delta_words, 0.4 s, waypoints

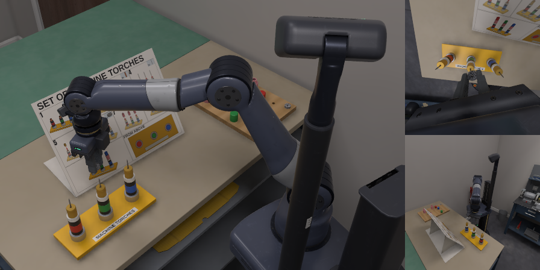R -274 937 914, -1 100 0, 33 0 94, 21. Base. Camera 1147, 0 67 74, 100 0 0

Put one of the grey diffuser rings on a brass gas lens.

R left 55 down 6 near 73 ccw 5 close 21 B500500500
